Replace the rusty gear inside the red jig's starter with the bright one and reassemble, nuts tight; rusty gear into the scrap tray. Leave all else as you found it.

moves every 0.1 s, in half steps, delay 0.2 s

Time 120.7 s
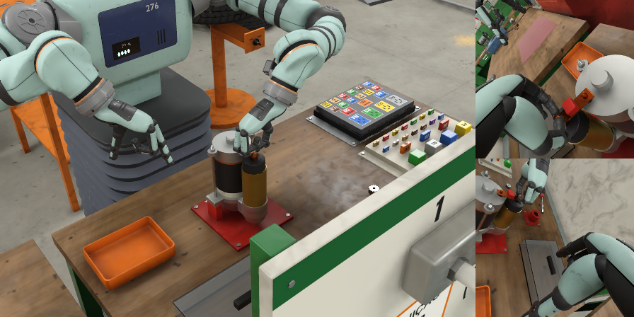C537 R458641427500600500598500481060t513489603i513588604m505537563e365621431 L504659453500600500578500563001t515472591i515454592m505464562e545631533

Lt502484491i503513491
Li502514490m500500497
L501498504500496500500t502484491m500500497
L502498502500482500500
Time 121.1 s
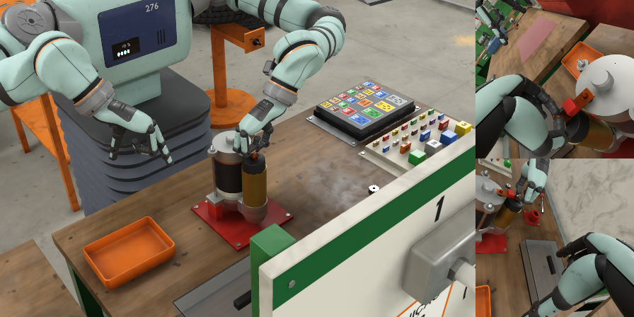C537 R458641427500600500598500481060t513489603i513588604m505537563e365621431 L504659453500600500578500563000t515471591i515453592m505464560e545632533

L502498502500468500500m500500497
L501498504500452500500e509500516
L502498502500442500500
L502498502500442502500m500500498
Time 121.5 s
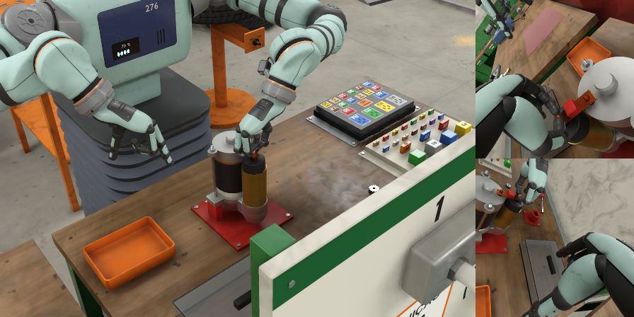C537 R458641427500600500598500481060t513489603i513588604m505537563e365621431 L504659453500600500566500575000t514471591i516453592m505463556e547631536

L501498504500452502500t501489494i501511494
L499498504500472500500t500497498i500503498m500499500
L499498504t500501500i500499500m500500501
Lt500502500i499498500
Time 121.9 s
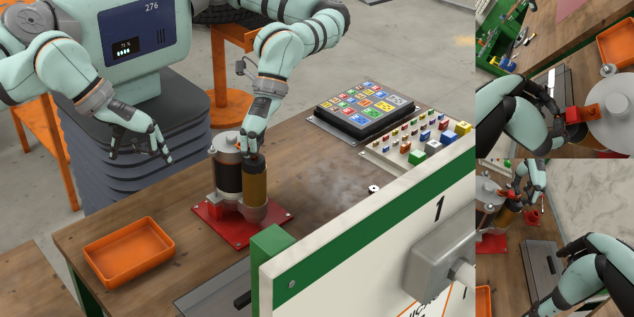C537 R458641427500600500598500480060t513489603i513588604m505537563e365621431 L504659453500600500532500595000t514471591i517453592m505463554e549628537

Lt500503500i499497500
Lt500504500i499496500m500500501
Lt500502500i499496500m500500503
hold
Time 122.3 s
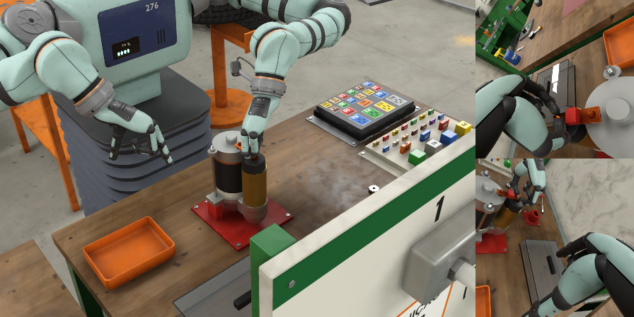C537 R458641427500600500598500481060t513489603i513588604m505537563e365621431 L504659453500600500531500595003t514473591i516451592m505463555e549628537

L500496502500510500500m500500503
L501498504500544500500m500500503
L501498506500580500500m500500503
L501496504500594502500t500499500m500500503
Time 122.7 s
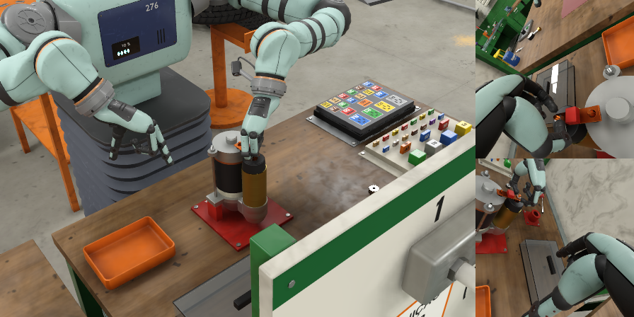C537 R458641427500600500598500481060t513489603i513588604m505537563e365621431 L504659453500600501538499592006t514474591i515448592m505463559e548629537

L500496502500596502500e466512455
L498498502498596500500i499500500
L496496501498588500500t501497500i500504500m500500501
L496496501498554500500t500496500i500505500
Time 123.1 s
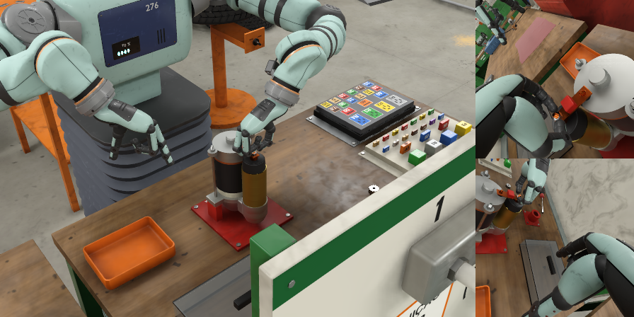C537 R458641427500600500598500480060t513489603i513588604m505537563e365621431 L505660453500600501589500547005t514474591i515448592m505464562e542631529

Lt500496500i500505500
Lt500497500i501505500
Lt500502500i501505500
Lt501498498i501504497
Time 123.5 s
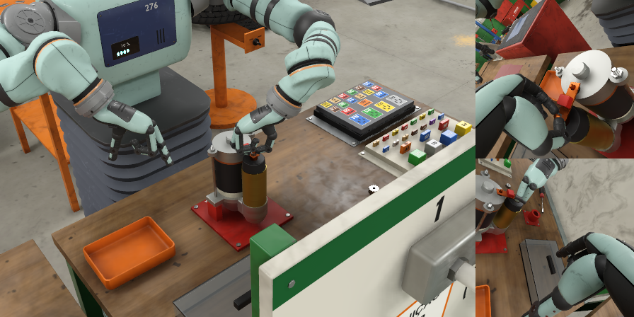C537 R458641427500600500598500481060t513489603i513588604m505537563e365621431 L504659453500600500599500515000t514471591i515452592m505464562e538630524

L499498504500490500500t501497498i501505497m500500498
L502498502500454500500t501495498i501506497
L504498503500420500500t501493497i501506497m500500497
L503498505500406500500
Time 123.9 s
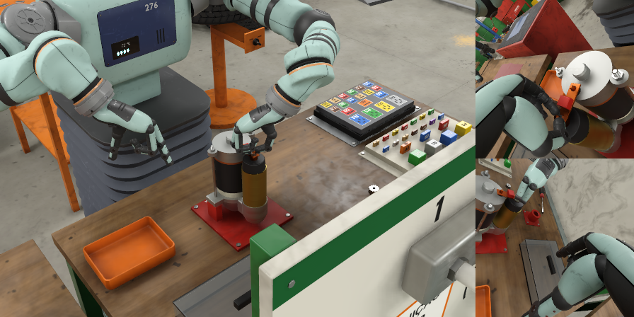C537 R458641427500600500598500481060t513489603i513588604m505537563e365621431 L504659453500600500597500523001t515472590i516453592m505464562e541630527

L501498504500402500500t501492496i501507496m500500498
L501498504500402500500t501492496m500500498e526486533
L501498504498412502500t501494497i501506497
L501498504498448502500t500498499i500502499m500500501
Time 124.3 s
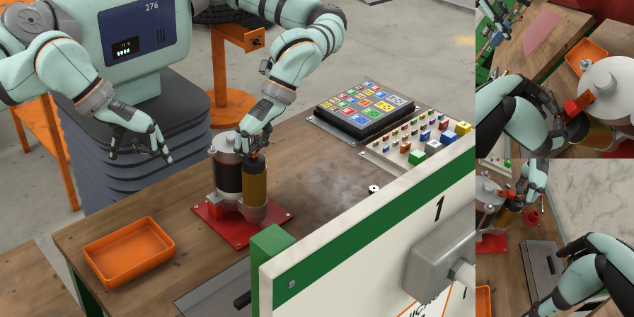C537 R458641427500600500598500481060t513489603i513588604m505537563e365621431 L504659453501600501560499580000t515471591i516453592m505464559e548629536

L499498504t500501500i500499500
L499498504500496500500t500502500i500498500
Lt500503500i500497500
Lt500504500i500497500
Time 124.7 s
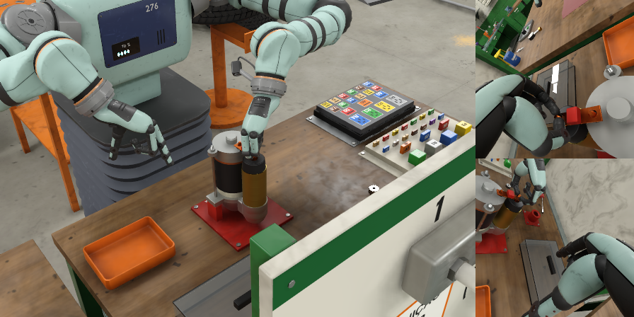C537 R458641427500600500598500481060t513489603i513588604m505537563e365621430 L504659453500600500531500595001t514471591i516453592m505464559e549627538

Lt500502500i499496500m500500501
Lm500500502
L500496502500510500500t500499500m500500502
L501498504500546500500m500500502
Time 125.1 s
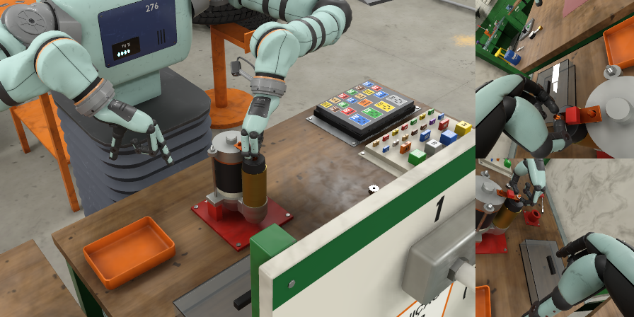C537 R458641427500600500598500481060t513489603i513588604m505537563e365621431 L504659453500600500531500595006t514475590i516449592m505464560e549627538

L501498504500580500500i500500499
L501498504500592502500
L500496502500596502500
L498496502498598500500
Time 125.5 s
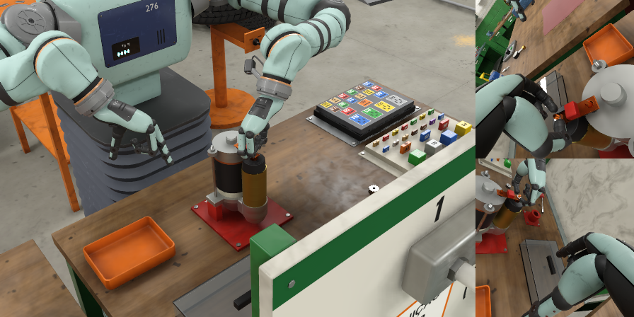C537 R458641427500600500598500480060t513489603i513588604m505537563e365621430 L505659453500600501566499575005t514474590i515447592m505464562e547630535

L495496503498588500500t500497500i500503500
L495496503500552500500t500496500i500505500
L497496504500518500500t500496500
Lt500497500i500505500
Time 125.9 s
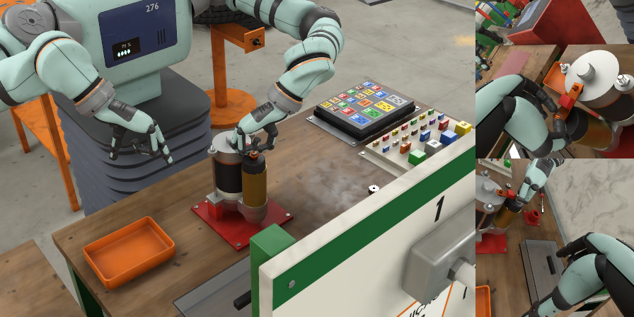C537 R458641427500600500598500481060t513489603i513588604m505537563e365621431 L504659453499600500598501519004t514472590i515449591m505464562e539628525

Lt500502500i500505500
Lt500501499i500501499
Lt501495497i501506496m500500499
Lt502488494i503511493m500500497
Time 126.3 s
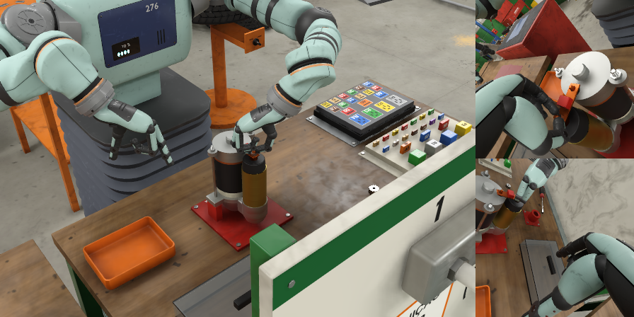C537 R458641427500600500598500481060t513489603i513588604m505537563e365621431 L504659453499600500599500515001t514471591i515453593m505464562e539628524

L502498502t502485492i503513491
Lm500500497
L502498502500490500500t502484491i503515490m500500497
L502498502500454500500
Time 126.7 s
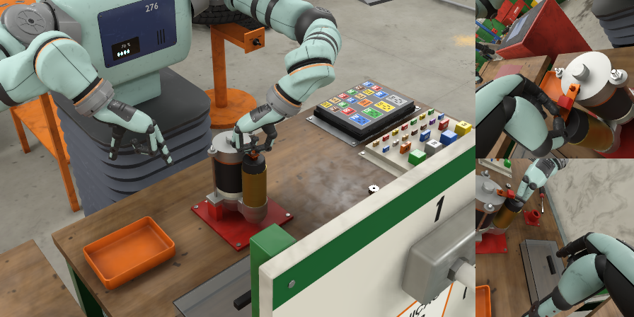C537 R458641427500600500598500480060t513489603i513588604m505537563e365621430 L504659453500600500599500515000t515471590i515452592m505464560e539628524

L502498502500420498500m500500497e535516549
L502498502500406500500
L502498502500404500500
L502498502500404500500m500500498
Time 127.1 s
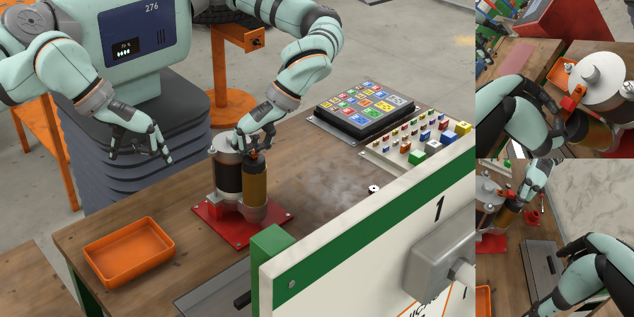C537 R458641427500600500598500481060t513489603i513588604m505537563e365621431 L504659453501600501584499554000t515471590i516453592m505463556e545630533

L502498502498412502500t501489494i501511493
L500498502498448502500t500497498i500503498m500499500
Lt500501500i500499500m500500501
L500498502500498500500t500502500i499498500
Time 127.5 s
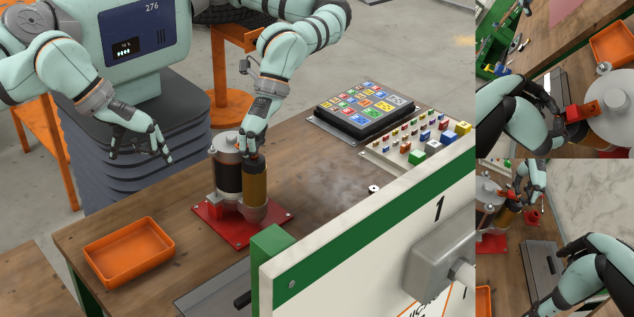C537 R458641427500600500598500481060t513489603i513588604m505537563e366621431 L504659453500600500534500594000t515471591i518453592m505463554e549625538

Lt500502500i499497500
Lt500503500i499496500
Lt500502500i499496500m500500503
Lt500501500i499497500m500500505
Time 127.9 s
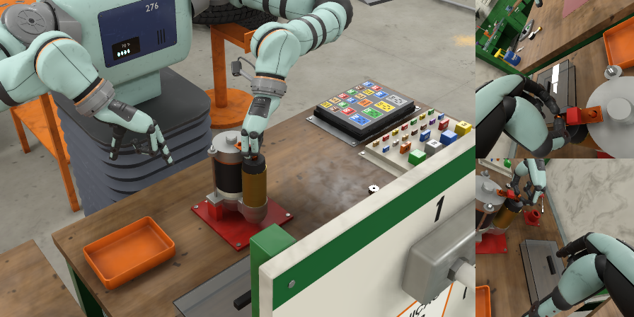C537 R458641427500600500598500481060t513489603i513588604m505537563e365621431 L504659453500600500531500595003t515472591i516451592m505463555e549625538

L499498504500508500500m500500505
L501498506500542500500m500500504e494520497
L501498506500578500500
L501498504500594500500m500500502
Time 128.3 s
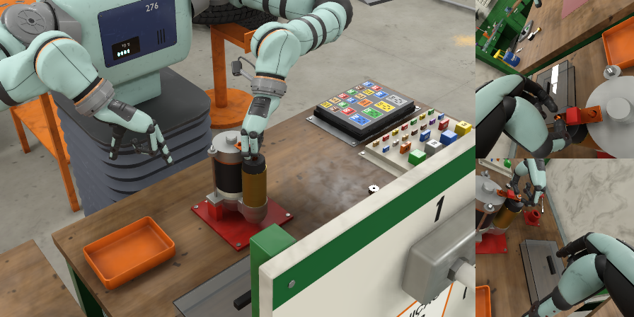C537 R458641427500600500598500481060t513489603i513588604m505537563e365621431 L504659453500600501538499593006t514474590i515448592m505464560e549627538

R500498502 L500498502500596500500
L498496500498594500500
L498496502498586502500t500497500i500503500
L495496503500554502500t500495500i500505500
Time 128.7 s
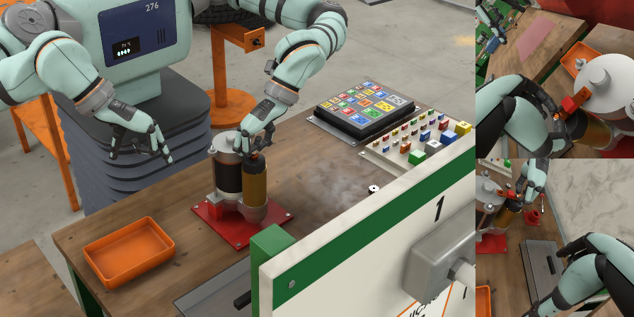C537 R458641427500600500598500480060t513489603i513588604m505537563e365621431 L505660453500600501588500548006t514474590i515447592m505464562e543629529

L495496503500522500500i500505500
Li500505500
Lt500502500i501505500
Lt500501499i500501499
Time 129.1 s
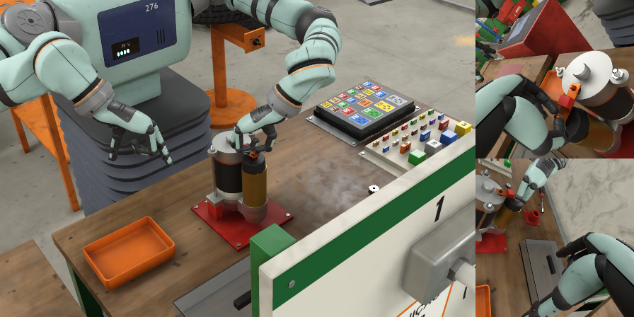C537 R458641427500600500598500481060t513489603i513588604m505537563e365621431 L504659453499600500599501515001t514471591i515452592m505464562e539628524

Lt501495497i501506496m500500499
L501498504500490498500t502490495i502509494m500500497
L502498502500454498500
L504498503500420500500t502488494i502511494m500500497
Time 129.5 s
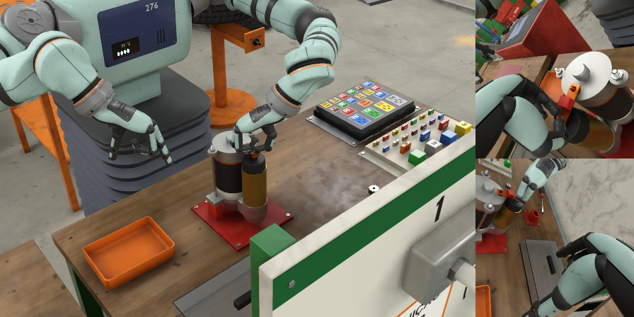C537 R457641427500600500598500480060t513489603i513588604m505537563e365621431 L504659453500600500599500516001t514472590i515453592m505464562e539628525

L503498505498406500500t501489495i500509495m500500497
L503498505498402500500t501490495e534496547
L503498505498402500500i501509495m500500497
L501498504498412502500t501493497i500506497m500500499
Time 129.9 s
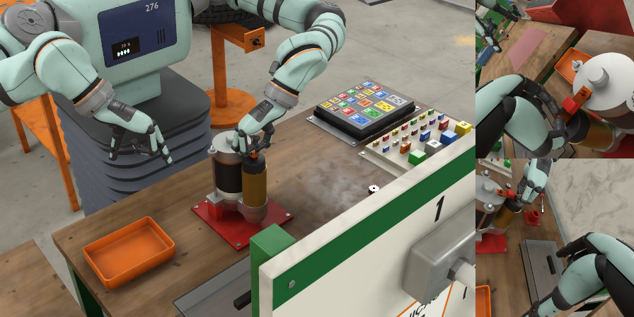C537 R458641427500600500598500481060t513489603i513588604m505537563e365621431 L504659453501600501573499568000t514471591i516453592m506464558e547628535

L501498504498446502500t501498499i500502499m500500501
Lt500501500i499499500
Lt500502500i500498500
Lt500503500
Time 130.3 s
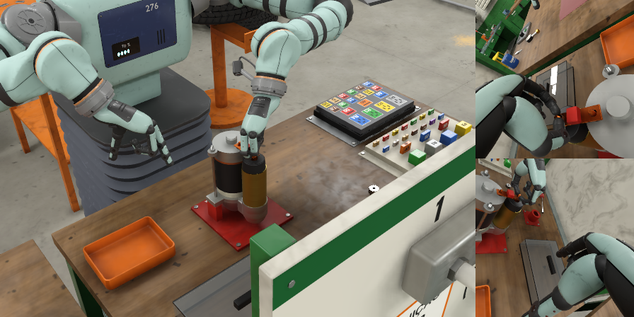C537 R458641427500600500598500481060t513489603i513588604m505537563e365621431 L504659453501600500531500595000t514471591i517453592m506464557e550624538

Lt500504500i500497500
Li500496500
Lt500501500i499496500m500500502
L499496504500510500500m500500503
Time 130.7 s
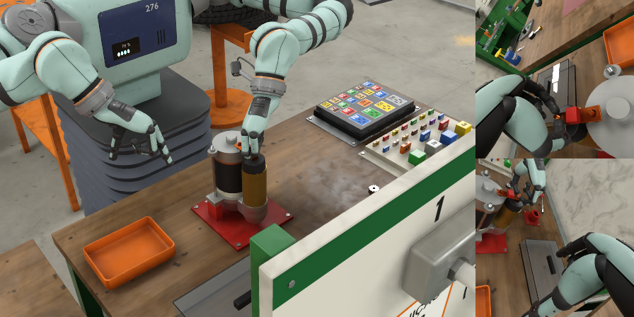C537 R458641427500600500598500481060t513489603i513588604m505537563e365621431 L504659453500600500531500595004t514474590i516451592m505464558e550624538

L499496504500544500500m500500504
L501498504500578500500t500499500i499500500e487528485
L501498504500594500500
L500498502500598500500
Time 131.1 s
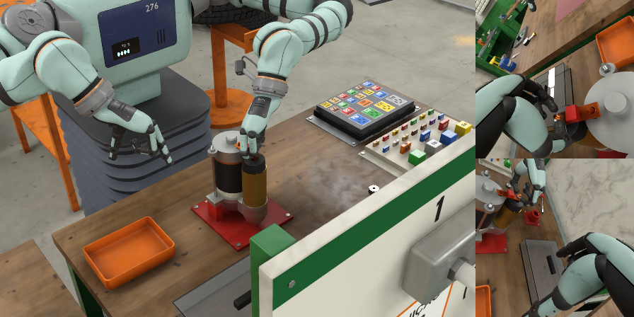C537 R458641427500600500598500481060t513489603i513588604m505537563e365621431 L504659453501600500551499586006t514475591i516447592m505464561e549627537

L498496502500598500500
L496496501500588500500t500497500i500504500
L495496503500552502500t501496500i501505500
Li501506500
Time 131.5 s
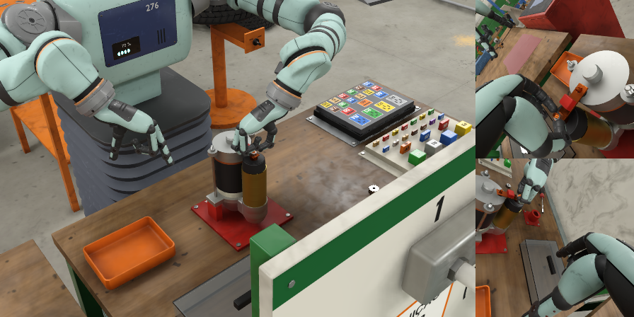C537 R458641427500600500598500480060t513489603i513588604m505537563e365621431 L505659453500600500595500530005t514474591i515448592m506464562e541628526

Lt501497500i501506500
Lt500502500i500506500
Lt500500499i500503498
L502500502t500497497i501505496m500500498
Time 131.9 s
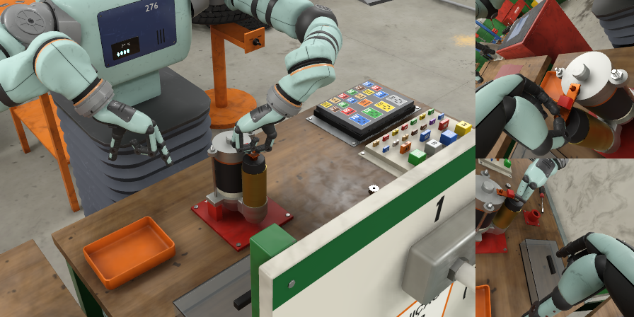C537 R458641427500600500598500481060t513489603i513588604m505537563e365621431 L504659453499600500599501516000t515471591i516453593m506464562e539627525

Lt501493496i502507494m500500497
L504498503500492500500
L502498502500456498500t501492497i502509495m500500497
L502498502500420498500m500500497
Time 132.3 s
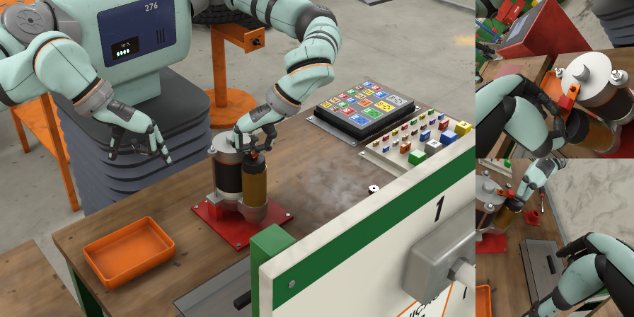C537 R457641427500600500598500480060t513489603i513588604m505537563e365621431 L504659453500600500599500516000t515471590i516453592m506464560e540627525

L503498505498404500500i500508496
L501498504498402500500m500500497
L501498504498402502500e524482533
L502498502498412502500t501495498i500506497
